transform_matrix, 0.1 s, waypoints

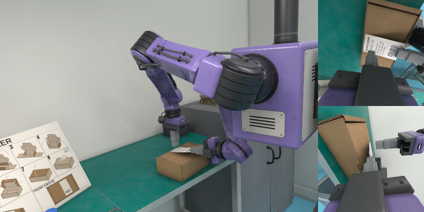R 404 -8 94, 98 0 -21, 21 0 98, 0. L 492 11 112, 0 0 -100, -100 -1 0, 0. Base. Camera -206 752 504, 71 -67 -21, -70 -71 -9
right matrix: 0.002 0.213 0.977 0.404 1.000 -0.003 -0.001 -0.008 0.003 0.977 -0.213 0.094; gripper: 0.000
left matrix: 0.007 -1.000 -0.002 0.492 -1.000 -0.007 0.003 0.011 -0.003 0.002 -1.000 0.112; gripper: 0.000
base: 0.000 0.000 0.000

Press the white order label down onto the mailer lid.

right matrix: 0.001 0.211 0.978 0.401 1.000 -0.004 -0.001 -0.007 0.003 0.977 -0.211 0.085
left matrix: 0.007 -1.000 0.025 0.496 -1.000 -0.007 -0.003 -0.005 0.003 -0.025 -1.000 0.094
base: 0.000 0.000 0.001
